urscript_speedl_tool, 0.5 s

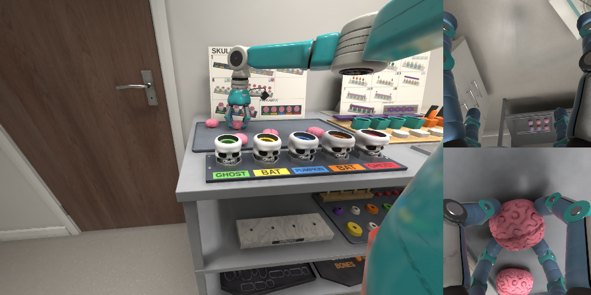R 61 191 540, 0 100 0, -82 0 -57, 46, tips 0 -29 123, 30 0 123, 0 30 123, -30 0 123. L -489 -51 -96, 0 100 0, 75 0 66, 126, tips 0 73 123, 73 0 123, 0 -73 123, -73 0 123. Base. Head -41 29. Camera 215, 0 48 88, 100 0 0

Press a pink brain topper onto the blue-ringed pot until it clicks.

speedl(in_tool([0.054, 0.003, -0.114, 0.00, 0.00, 0.02]), a=5) # right
rq_move(191) # right
set_thumb([0.000, 0.000, 0.000]) # right
set_index([0.000, 0.000, 0.000]) # right
set_middle([0.000, 0.000, 0.000]) # right
set_ring([0.000, 0.000, 0.000]) # right
speedl(in_tool([0.000, 0.000, 0.000, 0.00, 0.00, 0.00]), a=5) # left
rq_move(0) # left
set_thumb([0.000, 0.000, 0.000]) # left
set_index([0.000, 0.000, 0.000]) # left
set_middle([0.000, 0.000, 0.000]) # left
set_ring([0.000, 0.000, 0.000]) # left
set_base([0.000, 0.000, 0.000])
set_head([0.00, 0.00])
